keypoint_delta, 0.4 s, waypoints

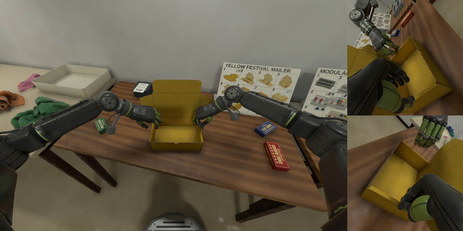R 138 495 415, -1 100 1, -100 -1 6, 0, tips 11 50 118, 20 40 121, 1 51 123, -12 51 122, -28 53 109. L -104 458 385, 11 96 25, -99 11 0, 30, tips 14 -24 125, 21 -69 125, 4 -69 126, -13 -70 121, -27 -72 109. Base. Head 0 45. Camera 586, 0 71 71, 100 0 0

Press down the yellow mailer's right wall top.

R501520499502500498502500497t498495502i503506504m499502504r500500500 L500501501496500499505499499t500500500i500500500m500499500r500499500l499501500 B500500500
